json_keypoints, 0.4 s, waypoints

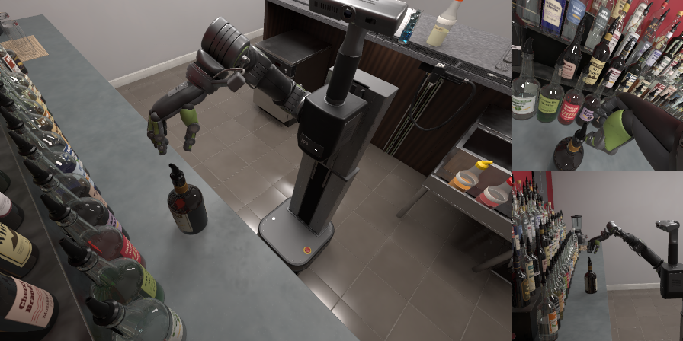R 594 -39 292, 23 21 -95, 88 -47 11, 31, tips 16 27 114, 25 74 114, 7 73 114, -11 70 111, -28 71 99. Camera 723 324 650, -45 -45 -77, -73 68 3
{"arm": {"points": [566.1, -64.0, 406.3, 571.4, -26.8, 289.6, 616.0, -50.8, 295.1], "thumb": [16.1, 26.7, 113.5], "index": [24.8, 74.1, 113.9], "middle": [6.6, 73.5, 114.3], "ring": [-11.3, 69.5, 111.5], "little": [-28.1, 71.2, 99.3]}}

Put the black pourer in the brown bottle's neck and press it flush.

{"arm": {"points": [491.8, -80.0, 427.3, 485.3, -35.4, 308.9, 556.7, -73.8, 318.6], "thumb": [16.1, 11.5, 113.5], "index": [24.8, 88.1, 112.8], "middle": [6.6, 88.1, 114.3], "ring": [-11.3, 89.4, 111.5], "little": [-28.0, 86.2, 96.4]}}
